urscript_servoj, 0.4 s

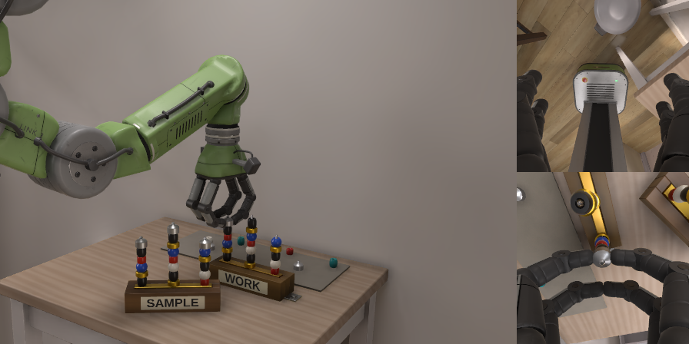R joints 51 -21 71 64 118 150 -57, 322 -497 920, 0 0 -100, -56 83 0, 13, tips 18 -15 131, 18 14 130, -18 7 127, -18 -6 127. L joints -29 -13 89 37 120 148 -122, 459 -10 987, 0 0 -100, 0 -100 0, 126, tips 18 74 147, 18 -74 147, -18 -74 147, -18 74 147. Torso joints 737. Base. Camera -658 -377 1253, 96 -18 -23, -18 -98 3
servoj([0.8946, -0.3750, 1.2338, 1.1221, 2.0623, 2.6207, -0.9949]) # right
rq_move(229) # right
set_thumb([0.018, -0.015, 0.131]) # right
set_index([0.018, 0.014, 0.130]) # right
set_middle([-0.018, 0.007, 0.127]) # right
set_ring([-0.018, -0.006, 0.127]) # right
servoj([-0.4997, -0.2192, 1.5497, 0.6387, 2.0871, 2.5884, -2.1254]) # left
rq_move(0) # left
set_thumb([0.018, 0.074, 0.147]) # left
set_index([0.018, -0.074, 0.147]) # left
set_middle([-0.018, -0.074, 0.147]) # left
set_ring([-0.018, 0.074, 0.147]) # left
set_torso([0.737])
set_base([0.000, 0.000, 0.0000])

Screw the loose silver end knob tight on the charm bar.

servoj([0.9068, -0.2950, 1.1737, 1.1122, 2.0280, 2.6550, -0.2753]) # right
rq_move(255) # right
set_thumb([0.018, -0.013, 0.130]) # right
set_index([0.018, 0.011, 0.130]) # right
set_middle([-0.018, 0.011, 0.130]) # right
set_ring([-0.018, -0.010, 0.130]) # right
servoj([-0.5001, -0.2159, 1.5423, 0.6495, 2.0733, 2.6049, -2.1388]) # left
set_torso([0.736])
set_base([0.000, 0.000, -0.0001])
